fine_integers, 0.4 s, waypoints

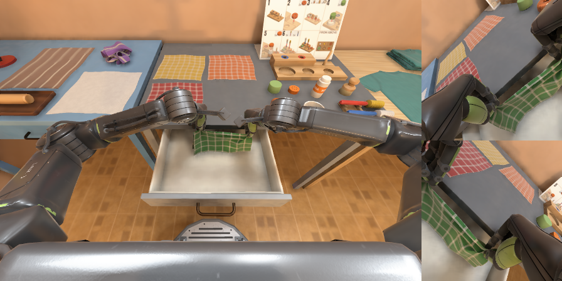R 467 -144 838, 0 0 -100, 98 19 0, 0, tips 14 32 124, 18 44 123, 6 45 63, -10 43 56, -22 42 51. L 467 35 863, 0 -1 -100, -99 17 0, 0, tips 15 -48 120, 22 -50 126, 4 -46 125, -13 -47 122, -28 -49 109. Base. Head 0 54. Camera 95 -1 1304, 58 0 -82, 0 -100 0
46656,-14426,83786,-20025,-24170,22,0,1405,3154,12414,1792,4415,12321,618,4463,6254,-1045,4255,5606,-2187,4168,5120,46712,3514,86281,20187,-24005,42,0,1522,-4797,12000,2231,-5048,12557,360,-4607,12501,-1262,-4704,12155,-2760,-4902,10943,0,0,0,-15,9509

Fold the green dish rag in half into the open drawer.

46256,-14425,82786,-20064,-24108,87,0,2143,7692,9975,2719,733,9444,618,4465,6246,-1067,4288,5584,-2126,4088,5153,46112,3515,85881,20185,-24010,41,0,2087,-7701,10129,1795,-2544,11195,540,-3486,11811,-1261,-4699,12156,-2766,-4896,10943,-4,-13,-1,7,9501
